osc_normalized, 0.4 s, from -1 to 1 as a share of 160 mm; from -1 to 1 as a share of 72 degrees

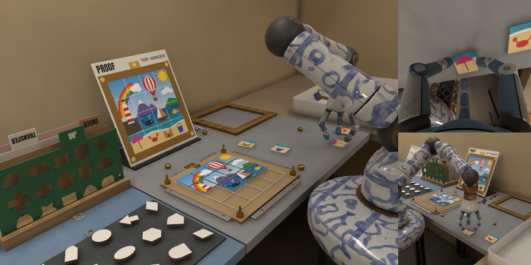R 340 -258 857, 0 0 -100, -59 -81 0, 51, tips 0 -34 146, 29 17 146, -29 17 146. Base. Camera -178 769 1321, 71 -59 -37, -66 -75 -6

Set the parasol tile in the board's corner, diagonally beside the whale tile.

[-0.006, 0.002, -0.045, 0.000, 0.000, -0.004, 0.26, 0.000, -0.013, 0.004, 0.021, 0.010, 0.005, -0.019, 0.010, 0.006, 0.000, 0.000, 0.000]
